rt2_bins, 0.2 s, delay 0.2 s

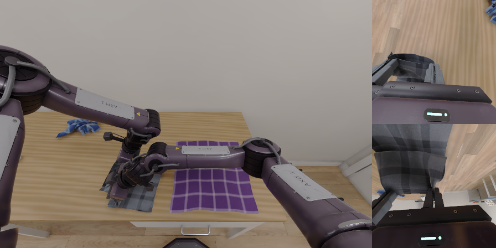R 337 291 934, 1 73 -68, -100 0 -1, 4. L 447 287 936, -5 59 -81, 100 1 -6, 3. Base. Head 0 45. Camera 138 1 1478, 70 0 -71, 0 -100 0

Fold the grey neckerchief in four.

0 128 115 115 137 127 128 245 128 113 114 138 128 129 246 128 128 128 128 128
